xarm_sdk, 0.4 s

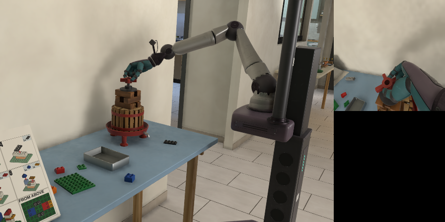R 650 252 313, -1 73 -68, 100 0 0, 17, tips 15 25 124, 15 68 125, 6 45 63, -10 43 56, -22 42 51. Base. Camera -402 1540 620, 52 -81 -27, -83 -55 5
arm.set_servo_cartesian([649.9, 252.3, 313.3, -179.6, -47.1, 89.9])
arm.set_gripper_position(149)
arm.move_thumb(15.0, 24.6, 124.3)
arm.move_index(15.2, 67.7, 125.2)
arm.move_middle(6.2, 45.2, 62.5)
arm.move_ring(-10.1, 42.5, 56.0)
arm.move_little(-21.9, 41.9, 51.3)
base.move(0.0, 0.0, 0.0)

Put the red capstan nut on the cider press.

arm.set_servo_cartesian([650.9, 252.1, 313.9, -179.3, -33.2, 89.9])
arm.set_gripper_position(203)
arm.move_thumb(15.1, 19.5, 124.4)
arm.move_index(15.1, 73.2, 125.2)
arm.move_ring(-10.3, 42.8, 55.6)
arm.move_little(-21.4, 41.4, 51.7)
base.move(0.1, 0.1, 0.0)
